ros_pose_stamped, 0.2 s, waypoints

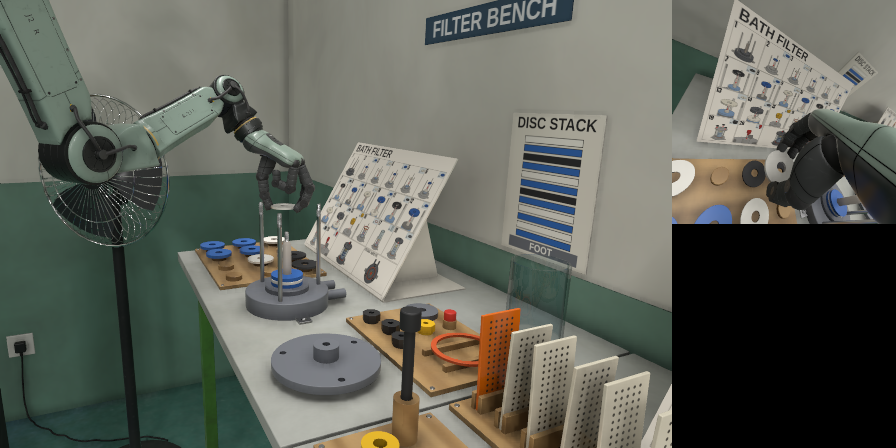R 397 441 137, 0 1 -100, 100 0 0, 48, tips 20 22 149, 31 88 150, 8 89 150, -13 49 71. Base. Camera 657 -651 353, -13 97 -23, 99 13 1
pose: {position: {x: 0.3970, y: 0.4410, z: 0.1366}, orientation: {x: -0.708, y: -0.706, z: -0.003, w: 0.001}}
gripper: {position: 0.0483}
thumb: {thumb_x: 0.0197, thumb_y: 0.0216, thumb_z: 0.1487}
index: {index_x: 0.0311, index_y: 0.0884, index_z: 0.1501}
middle: {middle_x: 0.0076, middle_y: 0.0895, middle_z: 0.1497}
ring: {ring_x: -0.0134, ring_y: 0.0493, ring_z: 0.0713}
base: {forward: 0.0000, left: 0.0000, turn_left: 0.000}

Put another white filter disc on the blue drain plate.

pose: {position: {x: 0.4093, y: 0.3984, z: 0.1613}, orientation: {x: -0.709, y: -0.706, z: 0.000, w: -0.002}}
gripper: {position: 0.0333}
thumb: {thumb_x: 0.0205, thumb_y: 0.0345, thumb_z: 0.1468}
index: {index_x: 0.0306, index_y: 0.0821, index_z: 0.1493}
middle: {middle_x: 0.0077, middle_y: 0.0823, middle_z: 0.1480}
ring: {ring_x: -0.0133, ring_y: 0.0500, ring_z: 0.0687}
base: {forward: 0.0002, left: 0.0000, turn_left: 0.000}
